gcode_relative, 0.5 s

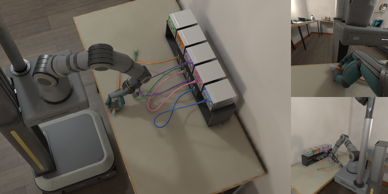R 275 -133 807, -32 -53 -79, -86 51 0, 2, tips 15 28 91, 16 49 92, 5 37 58. Base. Camera 129 -837 2351, 18 41 -89, 94 -35 2

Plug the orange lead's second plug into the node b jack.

G91 G1 X0.1 Y-0.4 Z6.8 A0.0 B0.0 C0.2 S0.0
M100 (thumb) 0.1 -0.1 -1.4
M100 (middle) 0.1 1.1 -3.0
